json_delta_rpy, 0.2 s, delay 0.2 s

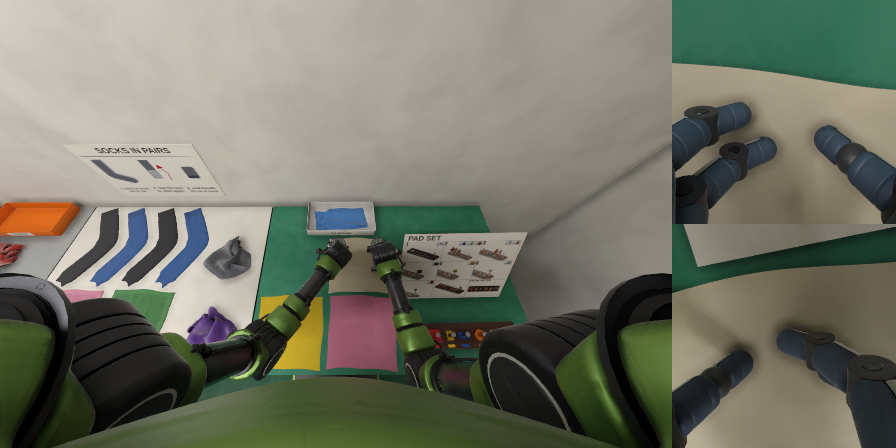R 475 -172 818, -2 -4 -100, -100 7 1, 27, tips 0 -28 146, 12 4 148, -12 28 147. L 477 -8 817, -1 -1 -100, 100 -1 -1, 31, tips 0 28 145, 12 -28 146, -12 -11 147. Base. Head 0 58. Camera 99 0 1730, 53 0 -85, 0 -100 0

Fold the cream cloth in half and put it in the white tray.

{"right": {"grip": 0.00, "thumb": {"thumb_x": 0.0, "thumb_y": 1.1, "thumb_z": 0.0}, "index": {"index_x": 0.0, "index_y": -1.0, "index_z": -0.5}, "middle": {"middle_x": 0.0, "middle_y": -1.2, "middle_z": -0.3}}, "left": {"grip": 0.12, "thumb": {"thumb_x": 0.0, "thumb_y": -1.1, "thumb_z": -0.1}, "middle": {"middle_x": 0.0, "middle_y": 1.0, "middle_z": 0.3}}}
